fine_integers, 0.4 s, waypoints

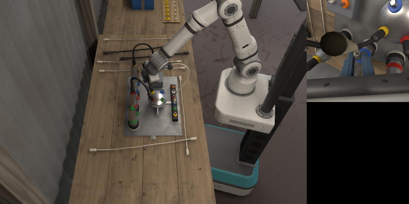R 549 156 1001, 37 -25 -90, -52 74 -42, 14. Base. Camera 228 1122 2057, 18 -61 -77, -96 -28 0
54894,15570,100053,-9004,26694,-5250,1359,0,0,0

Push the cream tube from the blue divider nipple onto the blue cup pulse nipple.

56152,16209,99010,-9005,26690,-5252,0,22,0,0
